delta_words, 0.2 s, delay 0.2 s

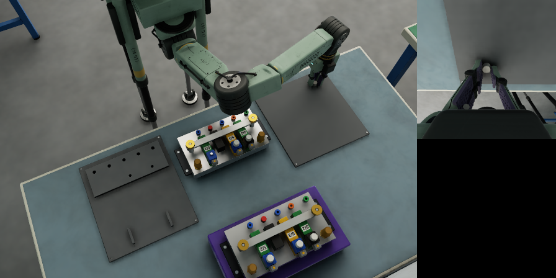R 349 1129 785, 0 100 0, -91 0 -42, 17. Base. Camera 1149, -2 90 44, 100 2 0

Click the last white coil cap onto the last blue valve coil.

R left 5 up 29 near 4 tipaway 0 close 17 B500500500
